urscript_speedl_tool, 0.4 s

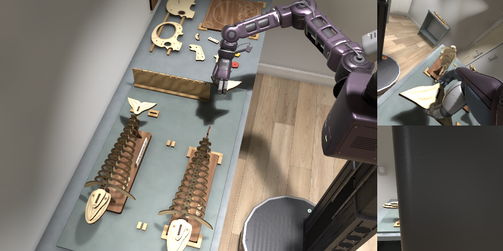R 140 1067 952, 0 100 1, -27 1 -96, 52, tips 12 7 104, 21 71 105, 5 72 105, -8 35 47, -18 34 43. Base. Camera 1289, 0 81 58, 100 0 0

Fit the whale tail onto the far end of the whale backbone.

speedl(in_tool([-0.023, 0.214, -0.003, -0.01, 0.01, -0.02]), a=5)
rq_move(138)
set_thumb([0.003, 0.002, 0.000])
set_index([0.000, 0.000, 0.000])
set_middle([0.000, 0.000, 0.000])
set_ring([0.000, 0.000, 0.000])
set_little([-0.002, 0.004, -0.004])
set_base([0.000, 0.000, 0.000])
